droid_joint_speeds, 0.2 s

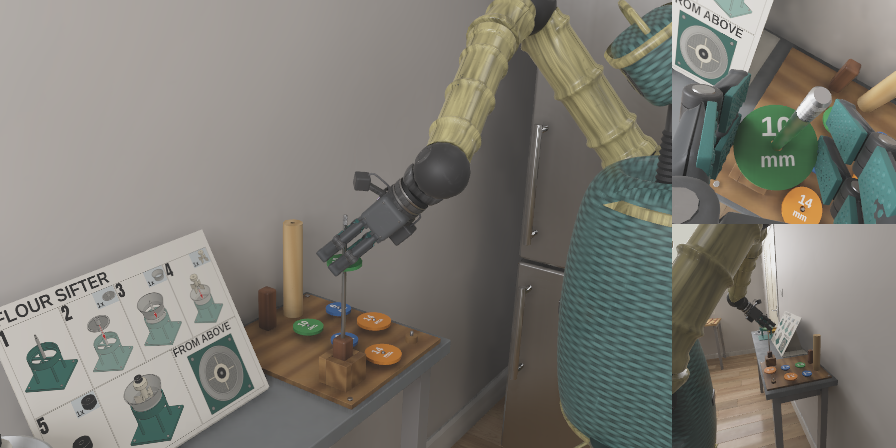R joints 145 -8 79 112 -89 -69 112, 489 340 1075, 70 12 -70, 17 -98 0, 58. Torso joints 491. Camera -184 1443 1602, 49 -80 -35, -85 -53 1

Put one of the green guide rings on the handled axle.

[-0.14, -0.22, -0.23, 0.17, -0.33, 0.15, 0.45, 0.56, 0.006]
